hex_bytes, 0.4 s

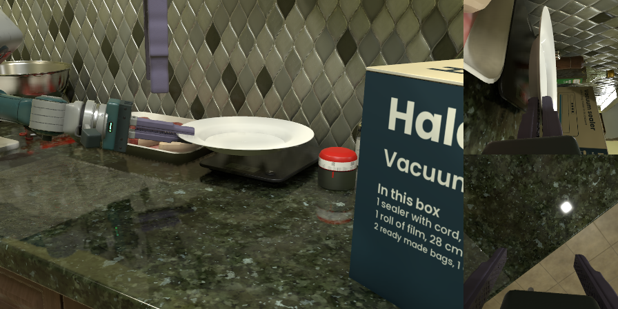R -81 84 578, 0 100 0, 20 0 -98, 80. L -75 232 883, 98 17 12, 16 -99 3, 3. Camera 1214, 0 29 96, 100 -1 0

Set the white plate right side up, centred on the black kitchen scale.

8008008008008008000008BF7ABA66879B3C758FFF
